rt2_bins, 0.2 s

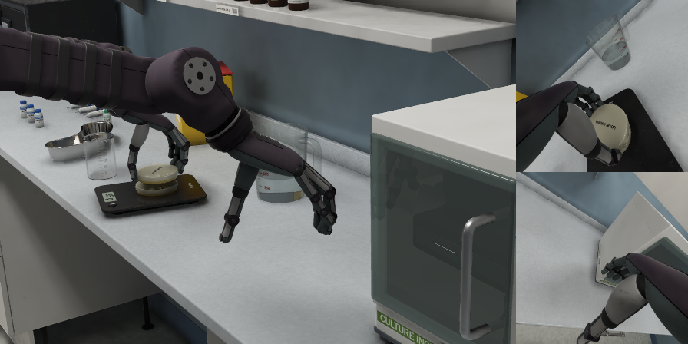R 520 -152 175, 0 0 -100, 94 -34 0, 114, tips 15 -24 137, 21 109 141, 4 109 141, -13 110 136, -28 111 118. L 671 502 64, 1 0 -100, -98 17 -1, 82, tips 14 6 140, 21 -90 140, 4 -91 140, -12 -86 136, -28 -89 121. Camera -95 -1064 622, 52 80 -31, 83 -56 -5

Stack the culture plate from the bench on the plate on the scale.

0 128 128 128 128 128 128 0 128 128 128 128 128 128 128 128 128 128 128 128 128 128 128 128 129 121 128 128 128 106 128 128 128 128 128 128 128 128 128 128 128 128 128 128 128
